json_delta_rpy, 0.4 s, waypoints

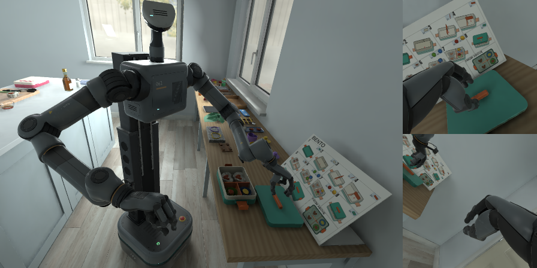R 487 -385 200, 66 0 -75, 68 42 60, 0, tips 17 35 123, 24 58 125, 6 44 75, -13 40 66. L 689 104 87, 16 -16 -97, -82 -57 -4, 41, tips 17 -18 123, 26 -75 125, 6 -75 124, -13 -40 66. Base. Camera 723 -633 669, -48 75 -46, 82 57 8

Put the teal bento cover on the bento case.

{"right": {"position": {"x": -0.1, "y": 0.0, "z": 0.0}, "thumb": {"thumb_x": 0.0, "thumb_y": 0.1, "thumb_z": 0.0}, "index": {"index_x": 0.1, "index_y": 0.0, "index_z": 0.0}, "middle": {"middle_x": 0.0, "middle_y": 0.0, "middle_z": 0.1}, "ring": {"ring_x": 0.0, "ring_y": 0.0, "ring_z": -0.3}}, "left": {"position": {"x": 1.4, "y": 0.6, "z": -4.1}, "rotation": {"roll": -0.1, "pitch": -0.5, "yaw": 0.0}, "thumb": {"thumb_x": 0.3, "thumb_y": -0.3, "thumb_z": 0.0}, "index": {"index_x": 0.5, "index_y": 0.2, "index_z": 0.0}, "middle": {"middle_x": 0.0, "middle_y": -0.2, "middle_z": 0.1}, "ring": {"ring_x": 0.0, "ring_y": 0.0, "ring_z": 0.6}}}
